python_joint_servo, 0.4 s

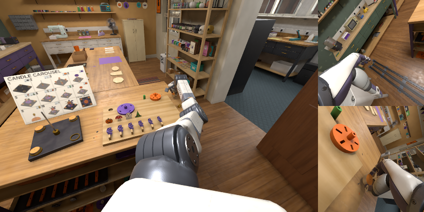R joints -32 56 78 49 44 -52 -33, 85 -954 46, -22 -28 -94, 65 -76 7, 19, tips 15 23 124, 15 71 125, 6 44 64, -10 41 57, -21 40 52. L joints 58 55 -31 112 58 -96 35, 555 312 248, 0 0 -100, -100 0 0, 96, tips 15 12 123, 21 -106 124, 4 -106 125, -13 -107 122, -28 -104 102. Torso joints 712. Base. Head -81 37. Camera 64 -86 577, 13 -78 -61, -99 -16 0
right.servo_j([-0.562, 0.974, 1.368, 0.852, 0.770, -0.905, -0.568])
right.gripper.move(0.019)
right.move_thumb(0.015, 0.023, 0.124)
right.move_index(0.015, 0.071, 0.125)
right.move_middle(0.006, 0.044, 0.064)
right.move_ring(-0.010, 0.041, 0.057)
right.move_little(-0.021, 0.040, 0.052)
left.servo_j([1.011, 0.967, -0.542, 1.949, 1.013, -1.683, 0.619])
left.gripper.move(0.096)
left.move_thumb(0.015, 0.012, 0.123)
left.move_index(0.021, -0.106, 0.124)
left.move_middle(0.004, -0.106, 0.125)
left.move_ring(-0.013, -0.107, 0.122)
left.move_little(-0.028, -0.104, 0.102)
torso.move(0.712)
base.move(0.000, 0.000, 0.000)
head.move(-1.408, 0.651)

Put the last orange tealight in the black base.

right.servo_j([-0.574, 0.855, 1.301, 1.301, 0.641, -1.114, -0.281])
right.gripper.move(0.004)
right.move_thumb(0.016, 0.035, 0.122)
right.move_index(0.016, 0.059, 0.123)
right.move_middle(0.006, 0.045, 0.063)
right.move_ring(-0.010, 0.042, 0.057)
right.move_little(-0.022, 0.042, 0.051)
left.servo_j([1.012, 0.966, -0.543, 1.949, 1.012, -1.683, 0.619])
head.move(-1.406, 0.652)
